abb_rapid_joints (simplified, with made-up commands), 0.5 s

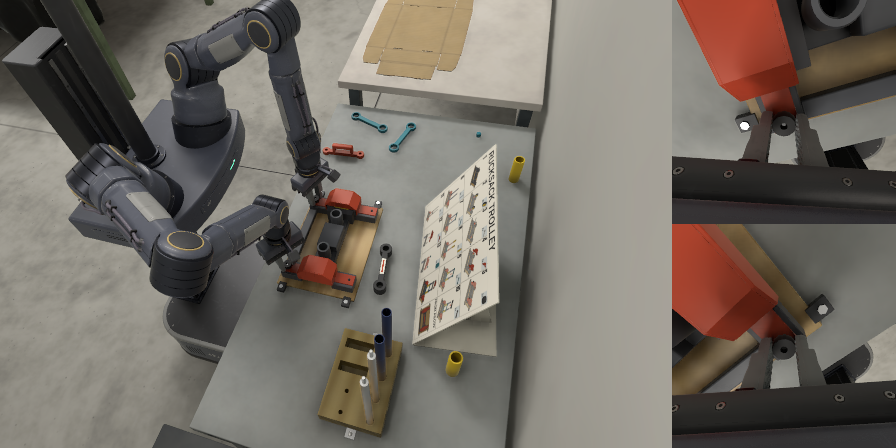R joints 26 75 37 114 80 -56 -59, 372 -113 52, 0 -1 -100, -58 -81 1, 22. L joints -23 66 -19 115 -28 6 19, 373 118 51, 0 1 -100, -38 -92 -1, 22. Torso joints 587. Base. Camera 787 -667 1095, -25 54 -80, 95 30 -10
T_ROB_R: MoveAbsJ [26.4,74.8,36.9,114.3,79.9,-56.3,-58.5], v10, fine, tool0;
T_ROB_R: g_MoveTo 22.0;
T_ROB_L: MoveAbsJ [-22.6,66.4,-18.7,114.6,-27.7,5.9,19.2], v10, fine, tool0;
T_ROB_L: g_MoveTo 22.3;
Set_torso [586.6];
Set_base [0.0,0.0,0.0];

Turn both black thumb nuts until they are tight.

T_ROB_R: MoveAbsJ [30.1,77.2,41.0,114.6,77.9,-60.4,1.3], v40, fine, tool0;
T_ROB_R: g_MoveTo 0.0;
T_ROB_L: MoveAbsJ [-16.9,64.6,-12.6,114.4,-57.1,9.9,-12.2], v50, fine, tool0;
T_ROB_L: g_MoveTo 0.3;
Set_torso [585.4];
Set_base [0.1,0.1,0.0];
